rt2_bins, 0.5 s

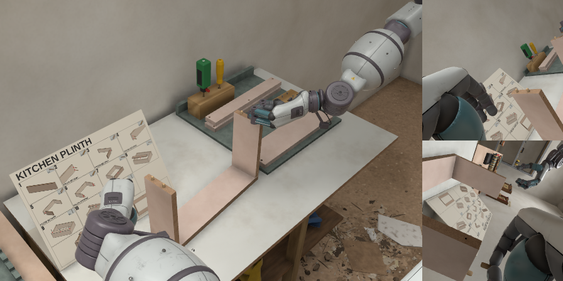R 675 -120 279, 99 -5 -16, 6 100 4, 0, tips 25 45 133, 27 67 136, 9 54 84. L 707 419 301, 26 -30 -92, -60 70 -39, 50, tips 21 -23 153, 30 -94 154, 6 -93 155. Base. Camera 189 902 1078, 40 -66 -63, -85 -52 0

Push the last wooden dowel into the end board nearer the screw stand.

0 128 129 127 132 138 97 254 128 128 128 128 128 128 128 128 128 128 128 128 128 128 128 147 128 128 128 128 128 128 128 128 128 128 128 128
